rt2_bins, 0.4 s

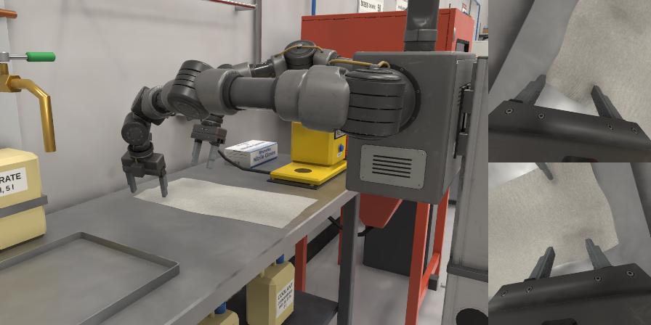R 689 -80 75, 4 34 -94, 99 -14 0, 60. L 743 106 26, 15 -31 -94, -95 -31 -6, 88. Camera -139 979 405, 52 -82 -24, -85 -53 0

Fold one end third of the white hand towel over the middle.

0 128 128 128 128 128 128 117 126 127 136 129 126 128 52
